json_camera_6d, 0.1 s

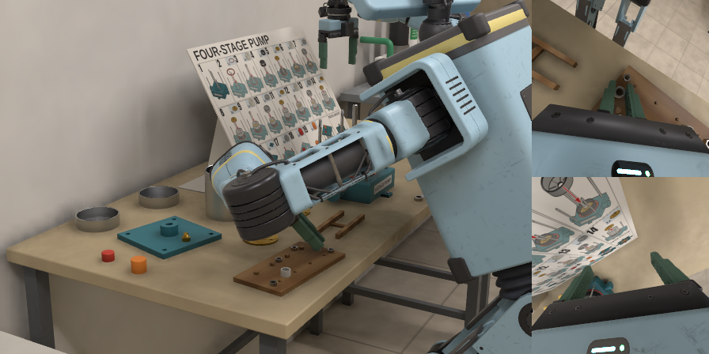R 203 -322 2271, 1 95 30, 77 -20 61, 101. L 102 129 1620, 67 74 12, -15 29 -94, 17. Base. Camera 638, 0 -95 -30
{"right": {"position": [0.203, -0.322, 2.271], "rotation": [-0.640, -0.224, 0.734, 0.768, -0.197, 0.609], "gripper": 0.101}, "left": {"position": [0.102, 0.129, 1.620], "rotation": [0.729, -0.611, -0.308, -0.152, 0.294, -0.944], "gripper": 0.017}, "base": [0.000, 0.000, 0.000]}

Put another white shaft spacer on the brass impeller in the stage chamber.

{"right": {"position": [0.202, -0.322, 2.271], "rotation": [-0.640, -0.224, 0.735, 0.768, -0.198, 0.609], "gripper": 0.101}, "left": {"position": [0.102, 0.125, 1.619], "rotation": [0.731, -0.610, -0.307, -0.152, 0.293, -0.944], "gripper": 0.000}, "base": [0.000, 0.000, 0.000]}
